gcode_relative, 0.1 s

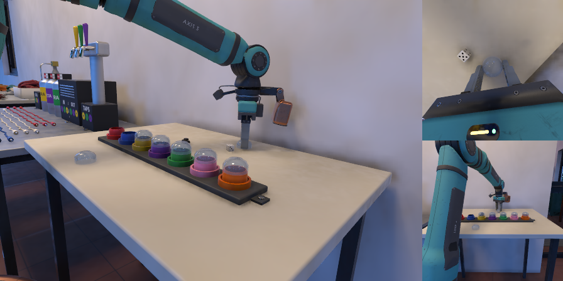R 671 -394 16, 0 0 -100, 91 43 0, 43. Camera 0 -680 191, 84 50 -23, 52 -86 4

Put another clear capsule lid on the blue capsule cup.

G91 G1 X-0.8 Y0.4 Z5.9 A0.0 B0.0 C0.0 S40.4
